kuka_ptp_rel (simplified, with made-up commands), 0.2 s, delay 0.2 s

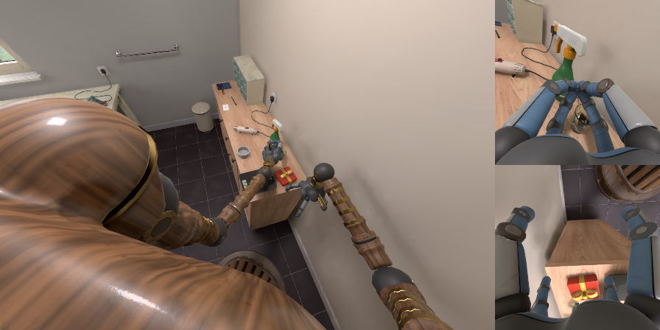R joints 35 34 -83 96 34 -99 -38, 586 -43 87, 0 0 -100, 0 100 0, 195, tips 0 -110 179, 109 0 179, 0 109 179, -109 0 179. L joints -1 4 -3 80 -81 -14 -125, 836 260 140, 97 18 -15, 21 -44 87, 4, tips 0 12 178, 11 0 178, 0 -12 178, -11 0 178. Torso joints 534. Camera 98 38 967, 48 30 -82, 52 -85 0

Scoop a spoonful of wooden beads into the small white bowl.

L: PTP_REL {A1 0.75, A2 -0.04, A3 0.61, A4 -0.82, A5 -2.38, A6 2.39, A7 9.06}
L: GRIP(0.0)
